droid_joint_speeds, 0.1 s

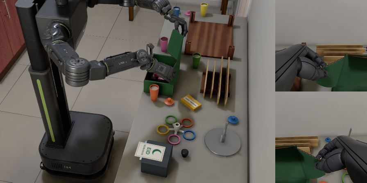R joints 107 57 -114 108 53 -37 112, 608 -183 191, 27 60 -75, 92 -40 0, 3, tips 13 32 105, 17 48 105, 4 45 106, -10 45 103, -23 48 92. L joints 62 43 -53 98 53 -59 77, 633 126 192, 17 -63 -76, -97 -25 0, 2, tips 13 -32 105, 18 -48 105, 3 -46 106, -10 -47 102, -23 -48 92. Torso joints 711. Base. Camera 664 -1465 1257, -12 72 -68, 99 16 0

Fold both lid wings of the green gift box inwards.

[0.00, 0.00, 0.00, -0.01, 0.00, 0.00, 0.00, 1.00, 0.000, 0.000, 0.000, 0.000, -0.021, -0.003, 0.000, 0.000, 0.000, -0.001, 0.009, -0.004, 0.000, 0.000, 0.000, 0.00, 0.00, 0.00, -0.01, 0.00, 0.00, 0.00, 1.00, 0.000, 0.019, -0.003, 0.000, 0.016, 0.001, 0.004, -0.009, -0.003, 0.000, 0.010, 0.001, 0.000, 0.011, 0.000, 0.000, 0.000, 0.000, 0.00]
